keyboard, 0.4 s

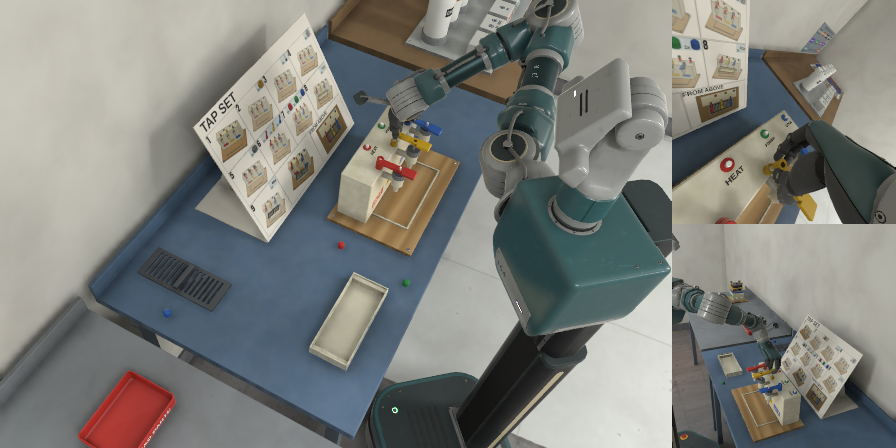R 219 1026 1058, 5 100 1, 15 -2 99, 8, tips 15 34 124, 24 56 125, 6 57 126, -11 43 56, -22 42 51. Base. Camera 2042, 5 80 59, 100 -7 0

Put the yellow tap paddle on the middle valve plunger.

> f4 l1 x8
